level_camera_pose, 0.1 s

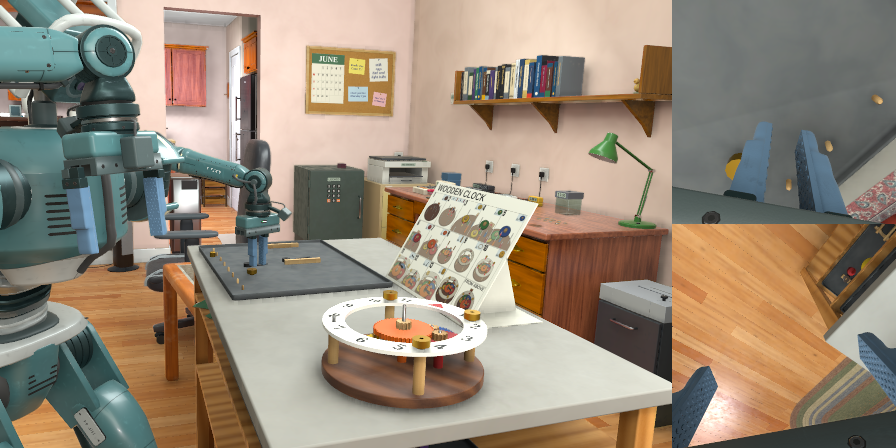R -249 142 690, 12 99 -4, 36 0 93, 110. L -193 364 1477, 0 100 1, -69 1 -73, 20. Base. Camera 424, 0 17 98, 100 -3 0
R438535422512599496536500593110 L452591619500600501431501427020 B500500500

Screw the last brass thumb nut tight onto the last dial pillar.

L448590628500600500435501424039
